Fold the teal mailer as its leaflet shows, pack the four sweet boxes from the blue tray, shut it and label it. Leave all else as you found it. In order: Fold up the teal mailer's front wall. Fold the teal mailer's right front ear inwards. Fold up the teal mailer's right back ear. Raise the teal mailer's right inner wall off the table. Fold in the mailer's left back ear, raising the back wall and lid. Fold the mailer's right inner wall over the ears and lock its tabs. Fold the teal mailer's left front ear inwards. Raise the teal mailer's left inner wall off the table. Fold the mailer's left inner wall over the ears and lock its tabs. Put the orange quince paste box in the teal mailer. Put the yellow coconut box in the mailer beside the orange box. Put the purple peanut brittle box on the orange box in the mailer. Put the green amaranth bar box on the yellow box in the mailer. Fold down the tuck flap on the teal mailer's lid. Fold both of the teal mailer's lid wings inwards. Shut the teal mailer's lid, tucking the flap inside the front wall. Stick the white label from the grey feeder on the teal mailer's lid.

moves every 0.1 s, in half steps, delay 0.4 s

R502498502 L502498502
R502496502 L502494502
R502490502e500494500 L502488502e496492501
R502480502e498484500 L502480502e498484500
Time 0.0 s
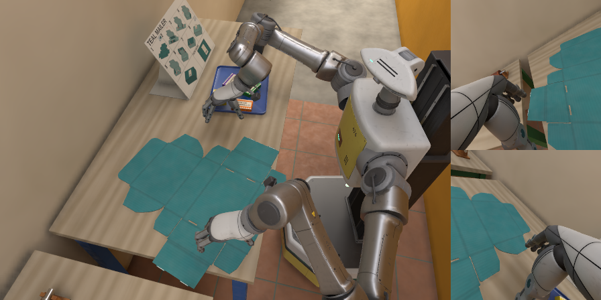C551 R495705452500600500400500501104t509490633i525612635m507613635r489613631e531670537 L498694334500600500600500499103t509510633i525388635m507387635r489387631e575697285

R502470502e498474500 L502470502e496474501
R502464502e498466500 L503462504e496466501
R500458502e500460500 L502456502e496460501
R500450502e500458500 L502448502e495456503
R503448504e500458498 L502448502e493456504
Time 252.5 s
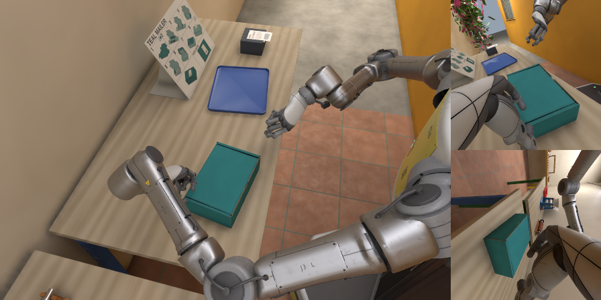C551 R532698435427564524469500405029t515519622i516582623m507547580r489543571e643684497 L470706373531594486460500408017t516473622i518426623m507453580r489457571e503666298

L502498479500502500500 B508484506
L502496481500504500500 B508484506
L502498481 B508485506
L500498482500502500500 B508485506
L500498480500502500500 B508485506
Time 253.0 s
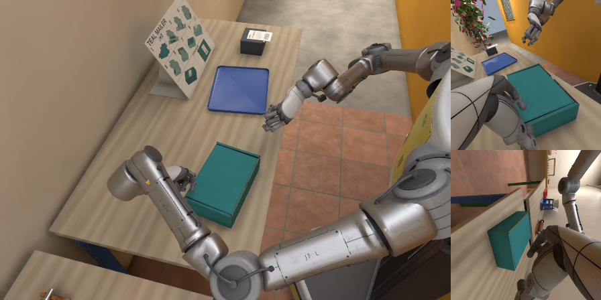C551 R530698443427564522471500404029t515519622i516582623m507547580r489543571e639684508 L469706372531594486460500408017t516473622i518426623m507453580r489457571e507666302

L502498479 B508485506
L502498481500502500500 B507486506
L500496482500504500500 B507486505
L500496482 B507486505
L501498484 B507486506
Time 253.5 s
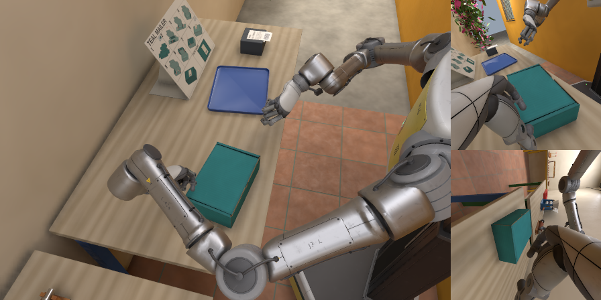C551 R529698449426564521473500404029t515519622i516582623m507547580r489543571e637684516 L469706372531594487460500408017t516473622i518426623m507453580r489457571e509665305

L503500483498502500500 B507486506
L503498483 B507487505
L503498483500502500500 B507487505
L501498484500504500500 B507487505
L501498484 B506487505
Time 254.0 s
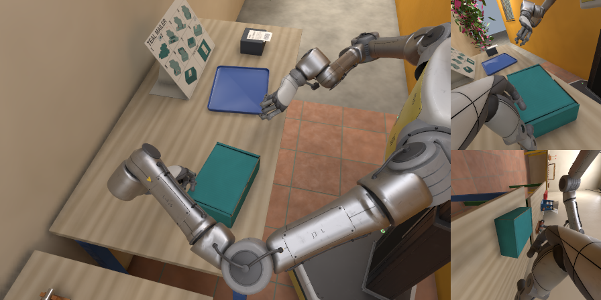C551 R528698455426564519475500403029t515519622i516582623m507547580r489543571e634684524 L469706372531594487460500408017t516473622i518426623m507453580r489457571e511665308

L501498485 B506488505
L503498485500502500500 B506489505
L501498485 B506489504
L501498485 B505489504
L501496487500502500500 B505490504
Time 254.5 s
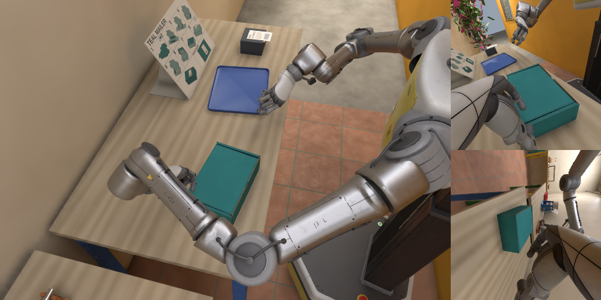C551 R526698461425564518477500403029t515519622i516582623m507547580r489543571e631684532 L469706372531594486459500409017t516473622i518426623m507453580r489457571e513664312

L504496489 B505490504
L501498487 B505490504
L502498489500502500500 B505491504
L502496489 B505491503
L502498489 B504492503
